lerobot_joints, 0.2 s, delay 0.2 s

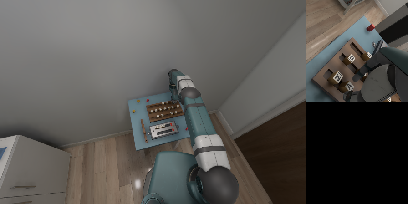R joints -18 86 36 87 168, 616 176 52, 9 16 -98, -87 -46 -16, 13, tips 15 27 125, 15 67 126, 7 44 74. Torso joints 760. Base. Head 14 56. Camera 9 191 899, 54 14 -83, 25 -97 0
{"j1.pos": -18.3, "j2.pos": 85.7, "j3.pos": 36.2, "j4.pos": 86.6, "j5.pos": 168.3, "grip.pos": 14, "thumb_x.pos": 15.5, "thumb_y.pos": 26.9, "thumb_z.pos": 124.6, "index_x.pos": 15.1, "index_y.pos": 66.7, "index_z.pos": 125.7, "middle_x.pos": 6.6, "middle_y.pos": 43.7, "middle_z.pos": 73.8, "t1.pos": 759.9, "forward.pos": 0.0, "left.pos": 0.0, "turn_left.pos": 0.0, "pan.pos": 14.4, "tilt.pos": 56.1}

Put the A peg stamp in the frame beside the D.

{"j1.pos": -18.3, "j2.pos": 88.5, "j3.pos": 33.0, "j4.pos": 86.9, "j5.pos": 168.3, "grip.pos": 4, "thumb_x.pos": 15.3, "thumb_y.pos": 33.7, "thumb_z.pos": 124.6, "index_x.pos": 16.2, "index_y.pos": 57.8, "index_z.pos": 125.8, "middle_x.pos": 6.5, "middle_y.pos": 43.4, "middle_z.pos": 73.8, "t1.pos": 759.9, "forward.pos": 0.0, "left.pos": 0.0, "turn_left.pos": 0.0, "pan.pos": 14.4, "tilt.pos": 56.1}
